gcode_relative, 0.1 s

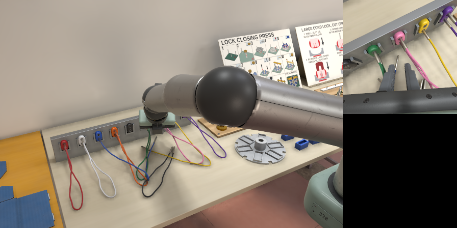R 313 -546 60, -23 -52 -82, -91 41 0, 19. Camera 663 232 606, -40 -77 -49, -89 46 0

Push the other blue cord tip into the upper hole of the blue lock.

G91 G1 X0.1 Y-1.0 Z-9.5 A-0.2 B0.1 C-0.1 S18.5
